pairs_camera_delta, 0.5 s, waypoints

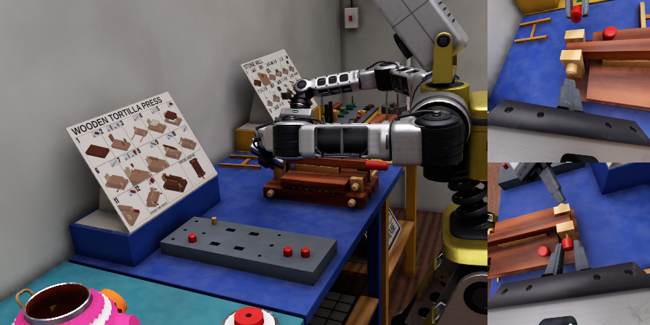R 154 -66 1701, -28 90 -34, -87 -9 48, 20. L 89 7 1589, 11 40 91, 84 45 -30, 0. Base. Camera 643, -9 -94 -33

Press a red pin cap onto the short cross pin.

R: position x=+1 y=+19 z=+4 rotation rx=-0.6 ry=-0.4 rz=-0.5 grip=-20 | L: position x=+1 y=-1 z=+2 rotation rx=+0.6 ry=-0.2 rz=+0.3 | base forward=+0 left=+0 turn_left=+0.0
